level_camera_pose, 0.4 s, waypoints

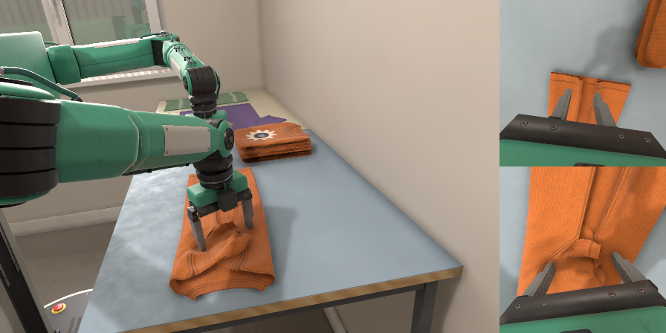R -85 408 605, 3 100 2, 85 -4 53, 100. L -141 355 920, 0 100 0, 99 0 11, 39. Base. Camera 428, -4 40 92, 100 9 0
R479602401503600502585496553100 L465589480500600500599500511039 B500500500

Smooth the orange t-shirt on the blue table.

R480602402504600503584496553101
